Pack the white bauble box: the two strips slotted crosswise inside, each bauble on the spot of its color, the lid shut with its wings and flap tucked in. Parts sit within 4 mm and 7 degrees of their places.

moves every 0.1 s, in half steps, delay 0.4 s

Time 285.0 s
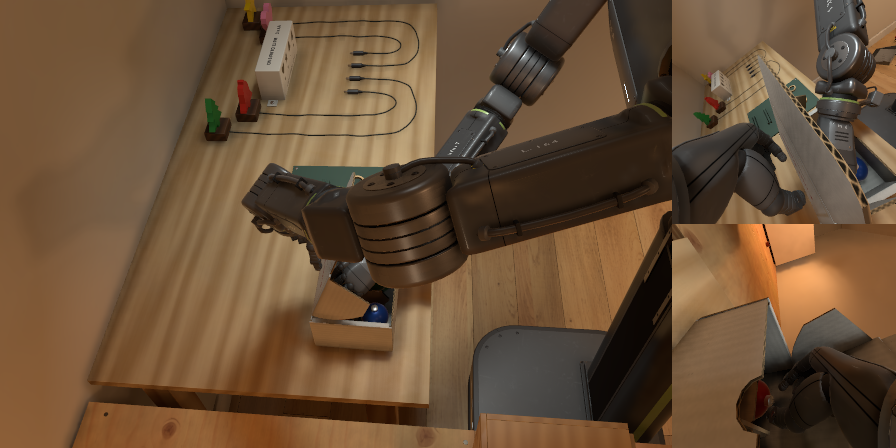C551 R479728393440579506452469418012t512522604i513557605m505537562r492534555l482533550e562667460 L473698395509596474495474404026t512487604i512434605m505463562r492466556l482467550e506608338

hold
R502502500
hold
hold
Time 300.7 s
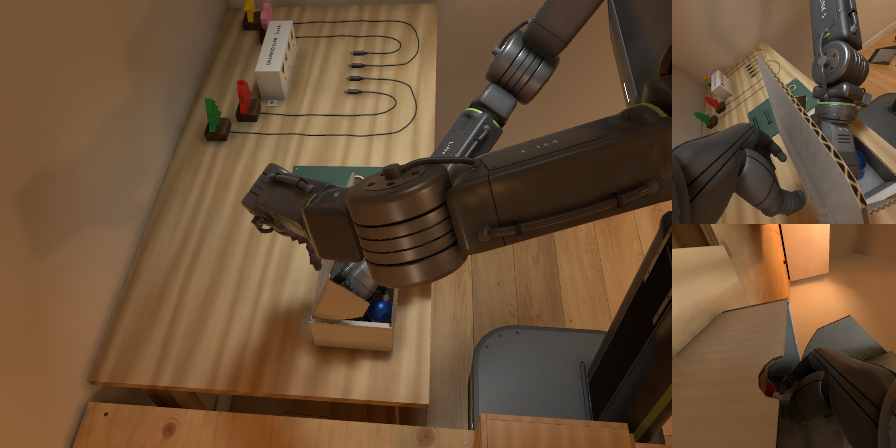C551 R479730393436577504466477409003t512528605i513552606m505537560r492534553l482533548e560666461 L473698395509596474495474404026t512487604i512434605m505463562r492466556l482467550e506608338

Ri500502500m500500502r500500502
Rt501496500
Rm500500502l500500501
Rl500500501
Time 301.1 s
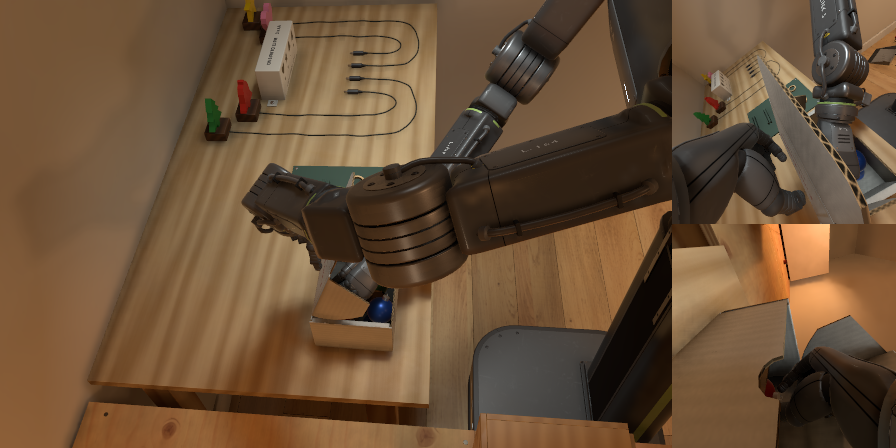C551 R479730393436577504466477409008t512525605i513556606m505537560r492534553l482533548e560666461 L473698395509596474495474404026t512487604i512434605m505463562r492466556l482467550e506608338

hold
hold
Rr500500501
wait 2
R502494500
R504490501
R504484503
R503482504502498500500
R503486506510494499500
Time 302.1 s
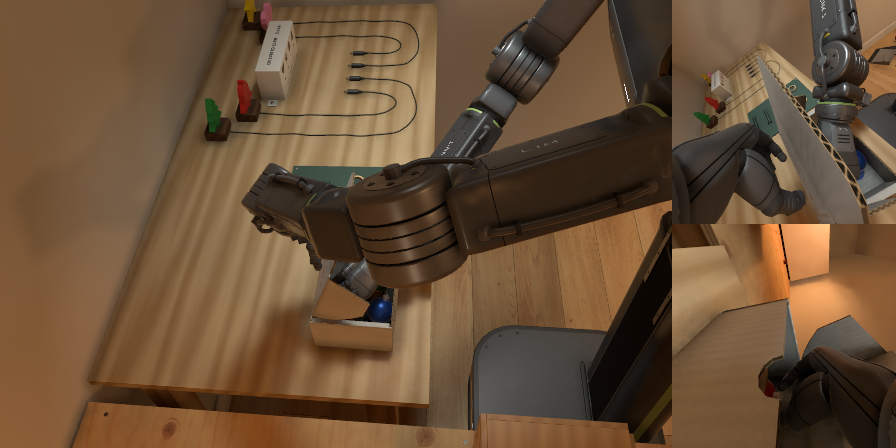C551 R479730393436577504466477409012t513522605i513556606m505537562r492534556l482533550e560666461 L473698395509596474495474404026t512487604i512434605m505463562r492466556l482467550e506608338

R503488506519488496500
R505492507529482496500
R505494511535478495500
R506496513541474493500
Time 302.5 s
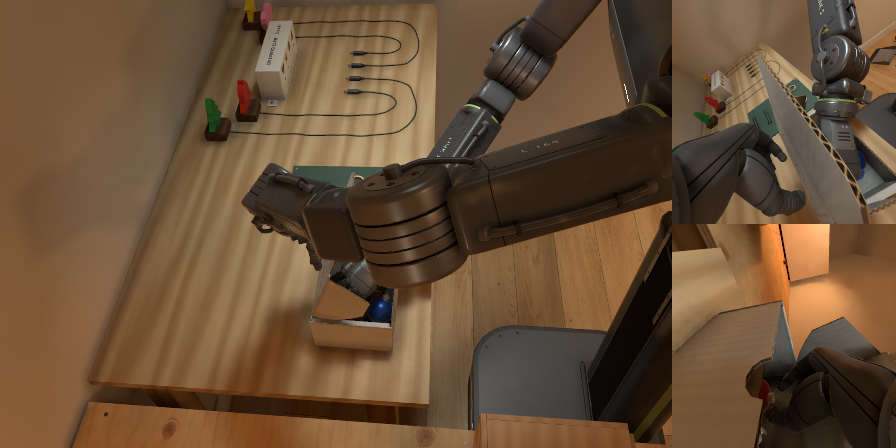C551 R479727393436577505467478408012t513522605i513556606m505537562r492534556l482533550e558664464 L473698395509596474495474404026t512487604i512434605m505463562r492466556l482467550e506608338

R506496515543474492500
R508496515543474492500e414424496
R506496513543474492500e421424485
R506494515543472492500
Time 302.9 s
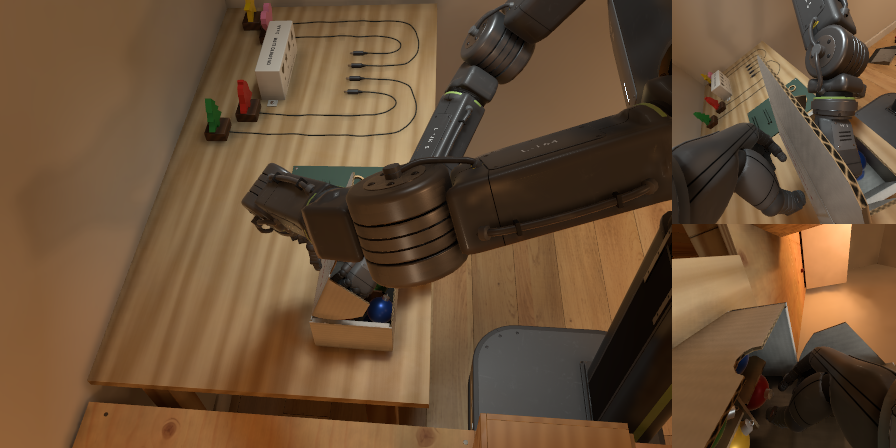C551 R480726395437577512479498402012t513522605i513556606m505537562r492534556l482533550e547657468 L473698395509596473495474404026t512487604i512434605m505463562r492466556l482467550e506608338

R506494515542474491500
R506496513537478493500
R506500513529482496500
R506504515519488496500
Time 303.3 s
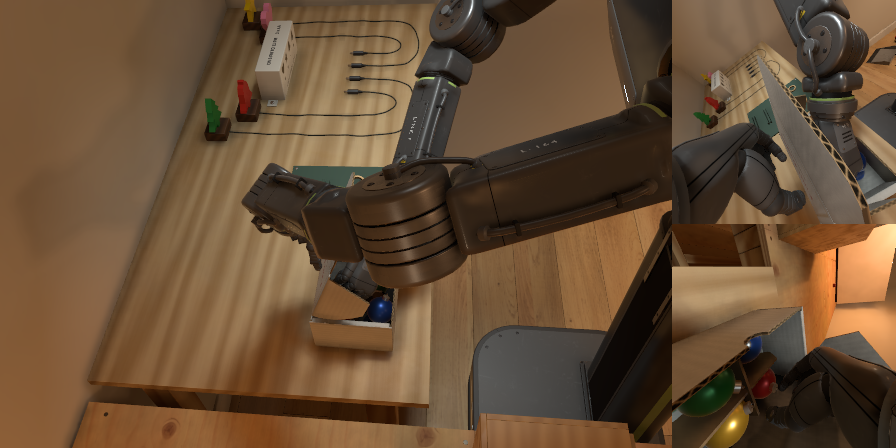C551 R480726397437575520492519402012t513522605i513556606m505537562r492534556l482533550e535646467 L473698395509596473495474404026t512487604i512434605m505463562r492466556l482467550e506608338

R506508515
R504506513
hold
hold
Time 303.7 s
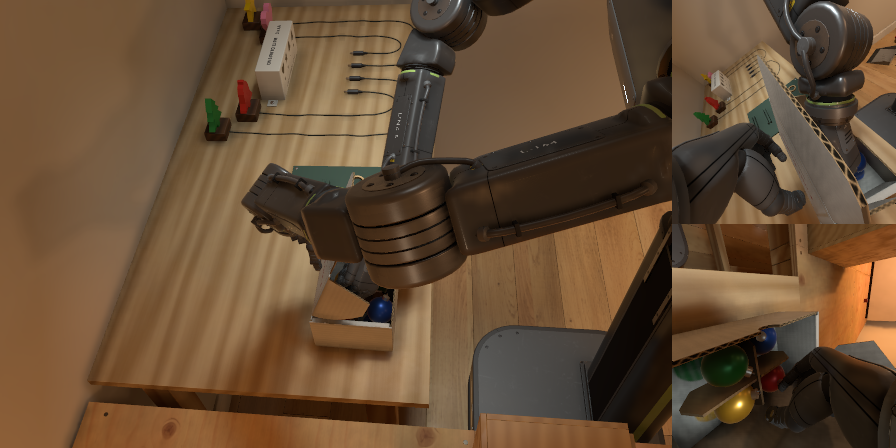C551 R481726400437573526504536407012t513522605i513556606m505537562r492534556l482533550e529639464 L473698395509596474495474404026t512487604i512434605m505463562r492466556l482467550e506608338

hold
hold
R502502498
R502506498
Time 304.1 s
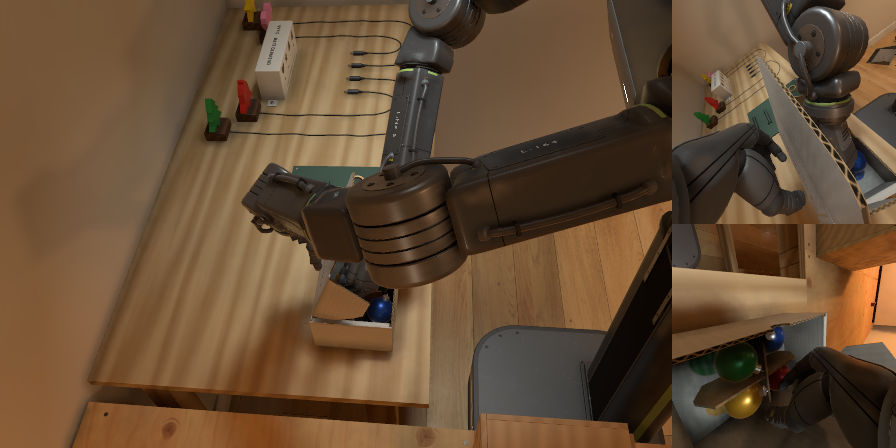C551 R481727401437573526504537407012t513522605i513556606m505537562r492534556l482533550e529639464 L473698395509596474495474404026t512487604i512434605m505463562r492466556l482467550e506608338

R501506496
R500506498
R499502496
hold
R499498496
R499498496
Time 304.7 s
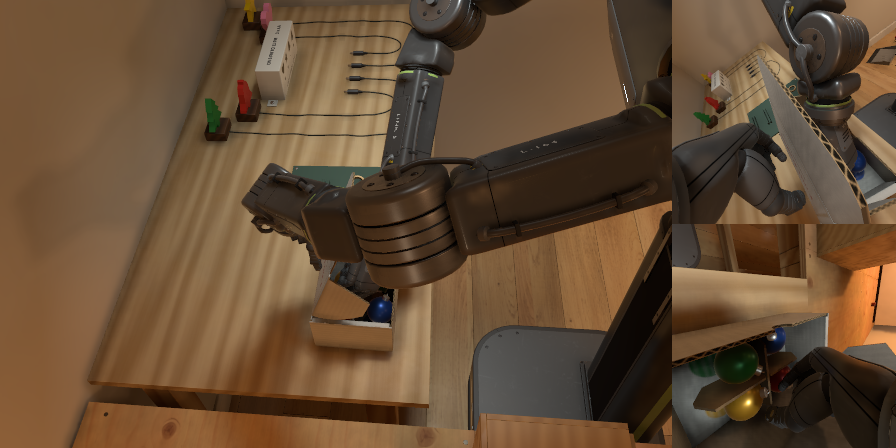C551 R481728400437573526504537407012t513522605i513556606m505537562r492534556l482533550e529639463 L473698395509596474495474404026t512487604i512434605m505463562r492466556l482467550e506608338

R499496494
hold
R501496496
R499496496
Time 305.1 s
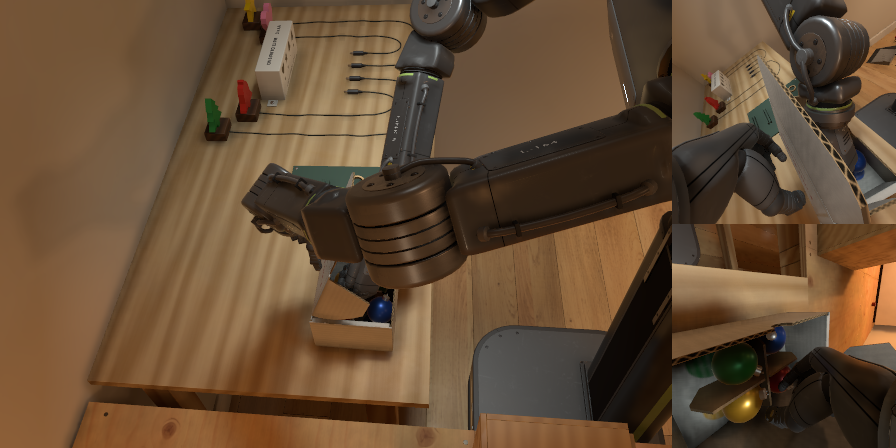C551 R481728400437573526504537407012t513522605i513556606m505537562r492534556l482533550e529639462 L473698395509596474495474404026t512487604i512434605m505463562r492466556l482467550e506608338

R499496496
R499496496
R499498496
R501498496
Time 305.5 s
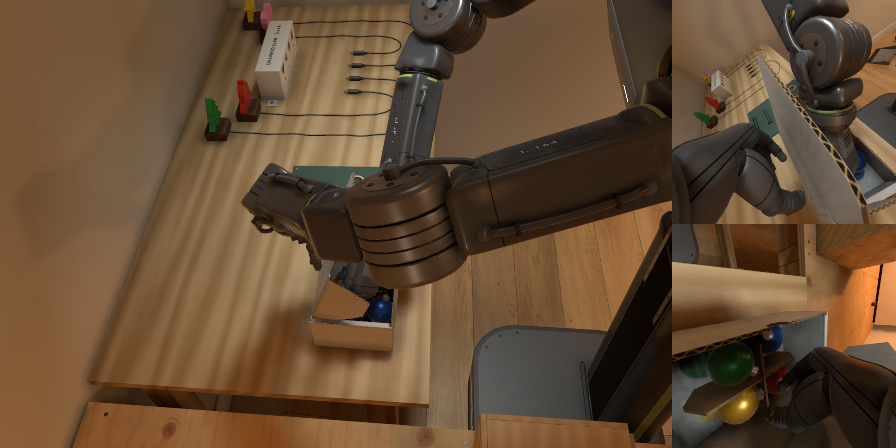C551 R480728399437573526504537407012t513522605i513556606m505537562r492534556l482533550e529639461 L473698395509596474495474404026t512487604i512434605m505463562r492466556l482467550e506608338

R501496496
hold
R504492501
R507490507
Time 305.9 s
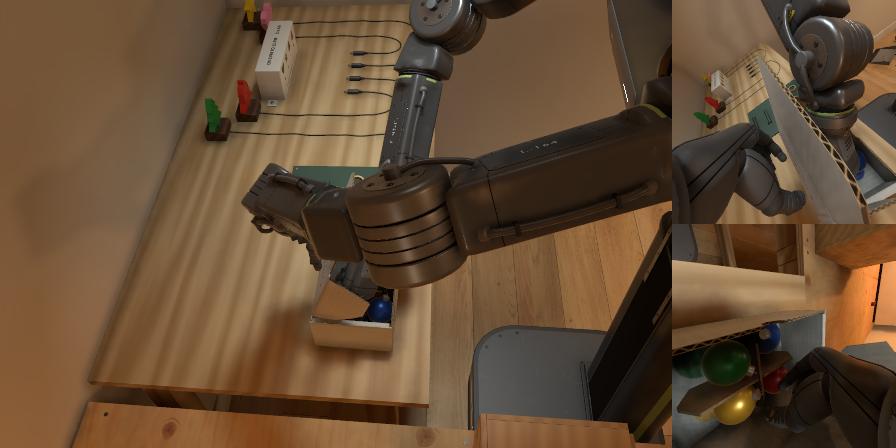C551 R479727398437573526504537407012t513522605i513556606m505537562r492534556l482533550e529639460 L473698395509596474495474404026t512487604i512434605m505463562r492466556l482467550e506608338

R511484512498502500500
R514480514496506499500
R516480512488514496500
R517482508482522496500
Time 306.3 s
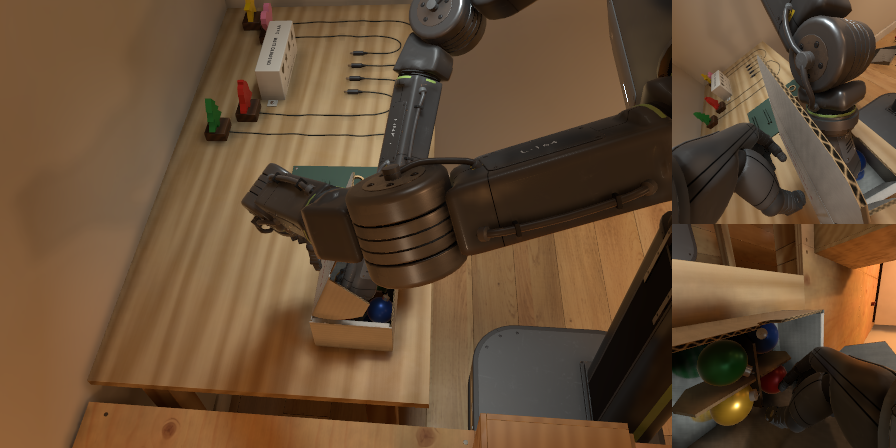C551 R479727397437573526504537407012t513522605i513556606m505537562r492534556l482533550e528639460 L473698395509596474495474404026t512487604i512434605m505463562r492466556l482467550e506608338

R517484506477530493500
R516486504473534492500
R516486504471538490500
R515486506471538490500
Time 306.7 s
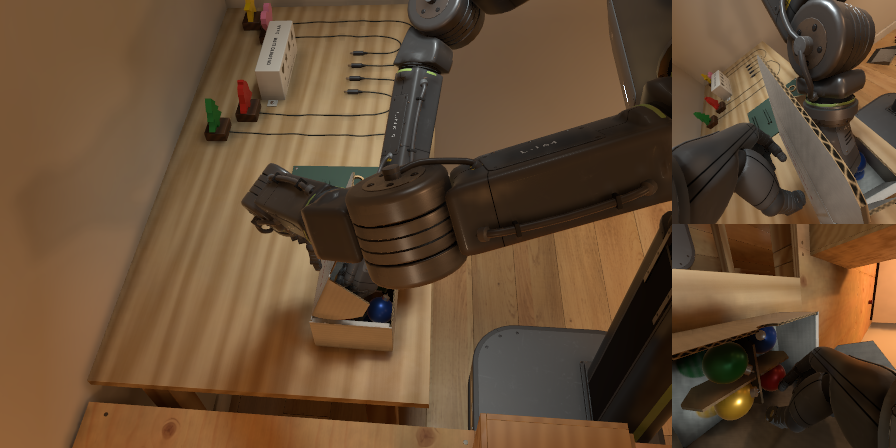C551 R481724399439575526501534406012t513522605i513556606m505537562r492534556l482533550e529639465 L473698395509596474495474404026t512487604i512434605m505463562r492466556l482467550e506608338

R517486506471538490500e527524528
R517488506473536492500
R513490506477532493500
R512492504480524495500
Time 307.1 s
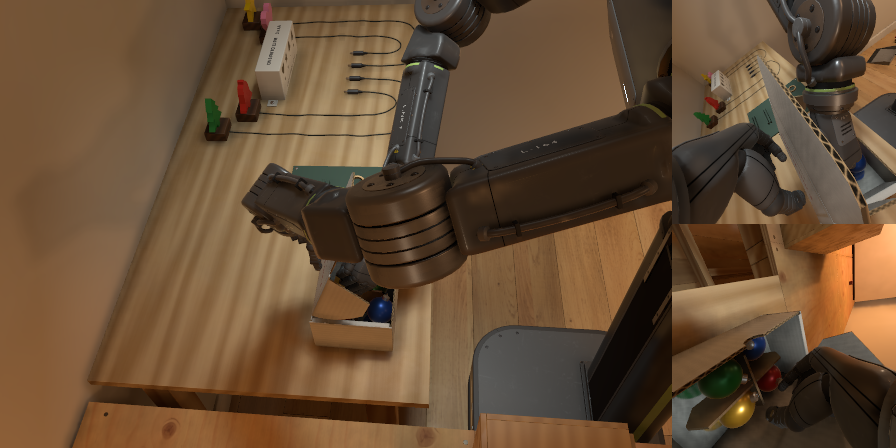C551 R484722400449582526481519403012t513522605i513556606m505537562r492534556l482533550e533643471 L473698395509596474495474404026t512487604i512434605m505463562r492466556l482467550e506608338

R508494503486516496500
hold
hold
hold
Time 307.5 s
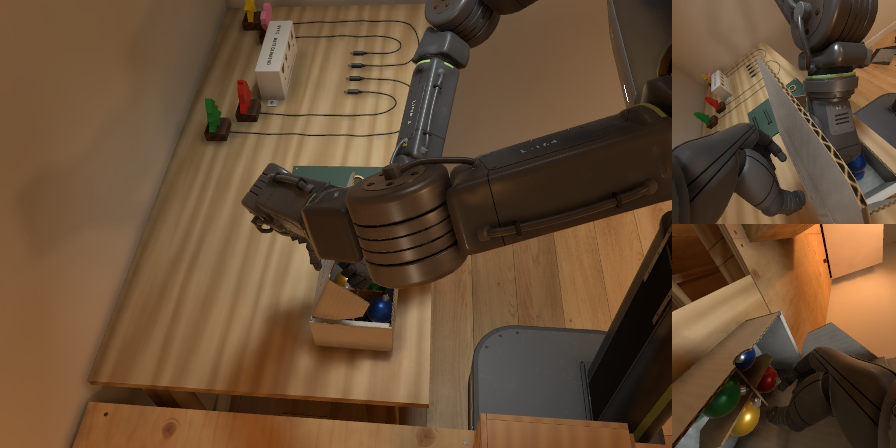C551 R486721400457587523466508406012t513522605i513556606m505537562r492534556l482533550e537647475 L473698395509596474495474404026t512487604i512434605m505463562r492466556l482467550e506608338

hold
R504502503503502494500
R507504507508506485500
R510508513511512475500
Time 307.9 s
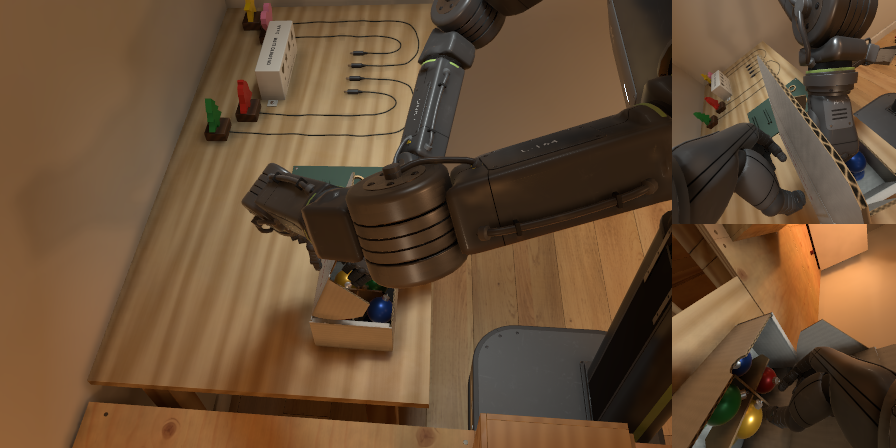C551 R487720401459589521461504408012t513522605i513556606m505537562r492534556l482533550e539648476 L473698395509596474495474404026t512487604i512434605m505463562r492466556l482467550e506608338

R512510518514518468500
R513512520515518464500
R511514520515518464500
R510516517512514471500
R508520517509510481500
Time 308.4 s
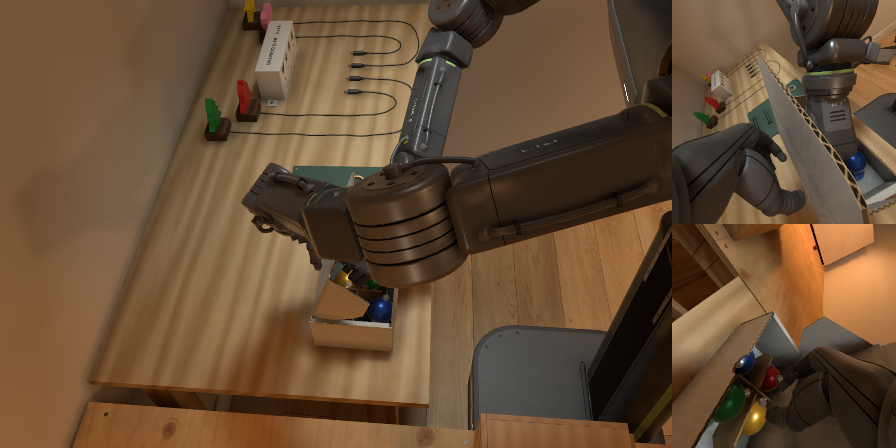C551 R488722402470591527457513410012t513522605i513556606m505537562r492534556l482533550e536646474 L473698395509596473495474404026t512487604i512434605m505463562r492466556l482467550e506608338

R506522513
R507524511
R505520509
R503514504
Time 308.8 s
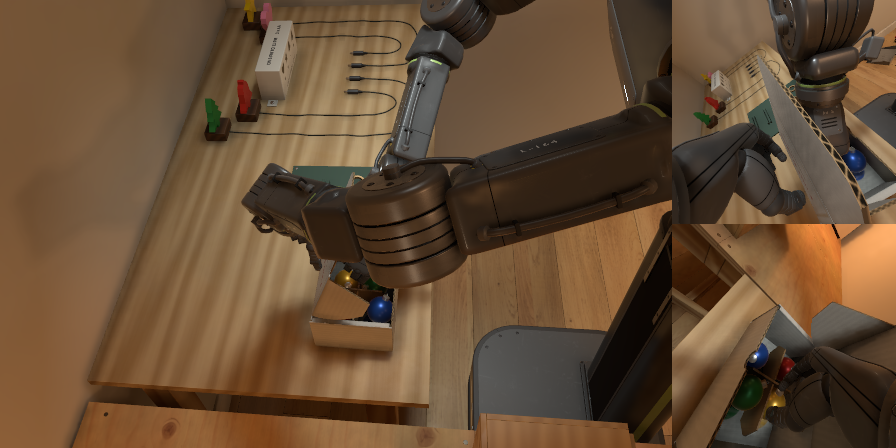C551 R490724405487593535453525415012t513522605i513556606m505537562r492534556l482533550e534644471 L473698395509596474495474404026t512487604i512434605m505463562r492466556l482467550e506608338

R502508502
R502506500
R506502501
R508500499
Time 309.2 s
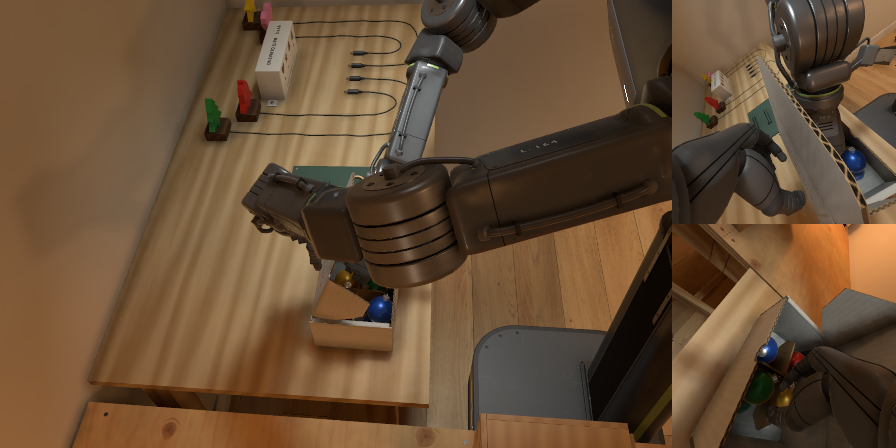C551 R491728407490593536453528416012t513522605i513556606m505537562r492534556l482533550e534645470 L473698395509596474495474404026t512487604i512434605m505463562r492466556l482467550e506608338

R508498499
R508498499
R510498499
R510498499
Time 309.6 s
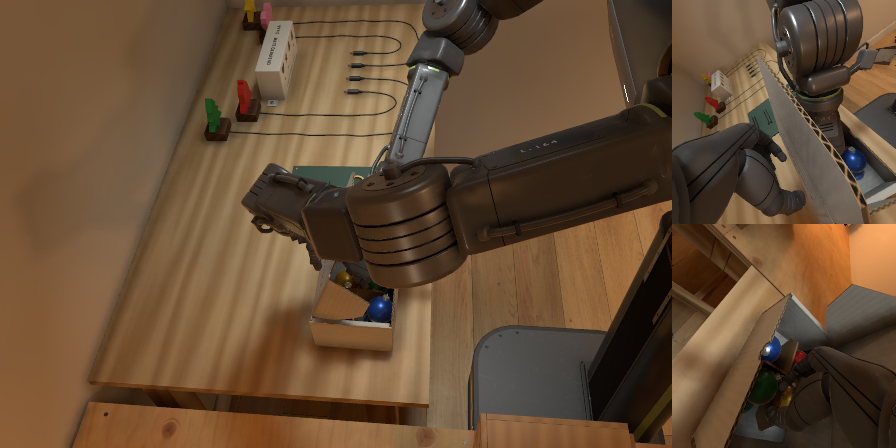C551 R491729407490593536453528416012t513522605i513556606m505537562r492534556l482533550e535645469 L473698395509596474495474404026t512487604i512434605m505463562r492466556l482467550e506608338

R510498501
R510498503
R507496505
R507496505
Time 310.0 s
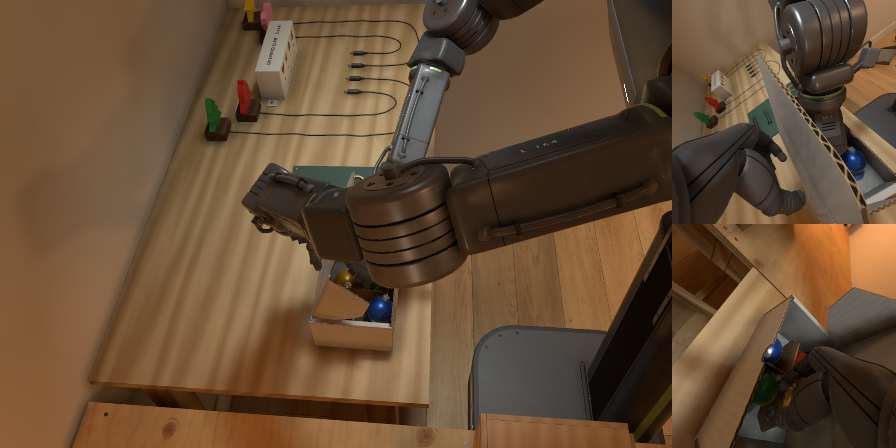C551 R492729407490593536453528416012t513522605i513556606m505537562r492534556l482533550e535646470 L473698395509596474495474404026t512487604i512434605m505463562r492466556l482467550e506608338

R507496505
R507498505
R507498505
R509498507
